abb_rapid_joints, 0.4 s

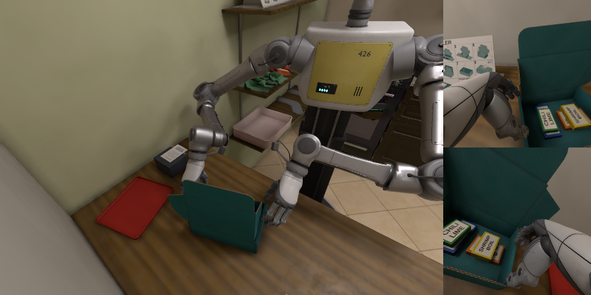R joints 5 60 -25 118 32 -60 52, 551 -401 950, 0 11 -99, 100 -10 -1, 69, tips 12 8 133, 25 92 135, 7 94 136, -11 94 131. L joints 54 17 -80 108 10 -85 124, 552 -151 1006, 11 -46 -88, -97 -23 0, 68, tips 12 -8 134, 25 -91 136, 7 -94 135, -11 -94 131. Torso joints 860. Base. Camera 964 -83 1599, -69 -35 -63, -40 91 -7
T_ROB_R: MoveAbsJ [5.5,60.1,-24.9,117.8,31.7,-59.6,52.1], vmax, fine, tool0;
T_ROB_R: g_MoveTo 69.2;
T_ROB_R: Set_thumb [11.6,7.8,133.3];
T_ROB_R: Set_index [25.2,92.5,135.0];
T_ROB_R: Set_middle [6.6,93.9,135.5];
T_ROB_R: Set_ring [-11.2,93.8,131.2];
T_ROB_L: MoveAbsJ [54.5,16.6,-79.6,108.0,10.0,-84.8,123.6], vmax, fine, tool0;
T_ROB_L: g_MoveTo 68.5;
T_ROB_L: Set_thumb [11.6,-8.0,133.7];
T_ROB_L: Set_index [25.4,-91.5,136.0];
T_ROB_L: Set_middle [6.6,-93.8,134.8];
T_ROB_L: Set_ring [-11.1,-94.3,131.1];
Set_torso [859.5];
Set_base [0.0,0.0,0.0];

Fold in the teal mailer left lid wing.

T_ROB_R: MoveAbsJ [6.8,60.0,-26.2,116.3,33.8,-60.4,51.2], vmax, fine, tool0;
T_ROB_R: g_MoveTo 77.5;
T_ROB_R: Set_thumb [11.6,7.1,134.3];
T_ROB_R: Set_index [27.3,107.5,135.0];
T_ROB_R: Set_middle [6.6,94.2,135.5];
T_ROB_R: Set_ring [-11.2,93.9,131.2];
T_ROB_L: MoveAbsJ [58.2,12.5,-80.8,103.0,18.7,-90.2,117.7], vmax, fine, tool0;
T_ROB_L: g_MoveTo 69.0;
T_ROB_L: Set_thumb [11.6,-8.1,133.7];
T_ROB_L: Set_index [25.4,-93.6,135.9];
T_ROB_L: Set_middle [6.6,-93.9,134.8];
T_ROB_L: Set_ring [-11.0,-94.5,131.1];
Set_torso [858.2];
Set_base [0.1,-0.1,0.0];
